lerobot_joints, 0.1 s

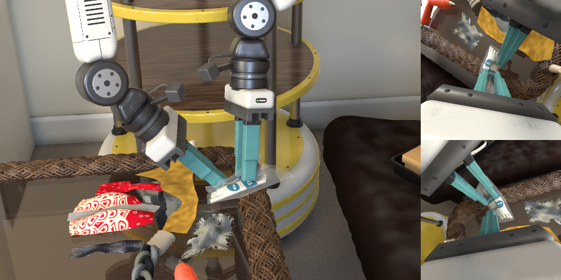R joints 8 98 -2 63 60 41 30, 619 5 18, 2 67 -74, 100 -3 0, 0. L joints 33 101 44 90 47 -45 13, 623 54 34, 32 -8 -94, -91 -29 -29, 20. Camera 1622 -21 681, -86 2 -50, 4 100 -4
{"right_j1.pos": 7.7, "right_j2.pos": 97.6, "right_j3.pos": -1.6, "right_j4.pos": 62.7, "right_j5.pos": 60.3, "right_j6.pos": 40.8, "right_j7.pos": 30.3, "right_grip.pos": 0, "left_j1.pos": 32.8, "left_j2.pos": 100.5, "left_j3.pos": 43.9, "left_j4.pos": 90.5, "left_j5.pos": 46.7, "left_j6.pos": -45.4, "left_j7.pos": 12.8, "left_grip.pos": 18}

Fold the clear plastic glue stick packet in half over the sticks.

{"right_j1.pos": 7.6, "right_j2.pos": 97.9, "right_j3.pos": -1.7, "right_j4.pos": 62.4, "right_j5.pos": 60.3, "right_j6.pos": 40.5, "right_j7.pos": 30.4, "right_grip.pos": 0, "left_j1.pos": 32.8, "left_j2.pos": 100.9, "left_j3.pos": 43.8, "left_j4.pos": 90.1, "left_j5.pos": 46.3, "left_j6.pos": -45.2, "left_j7.pos": 12.9, "left_grip.pos": 18}
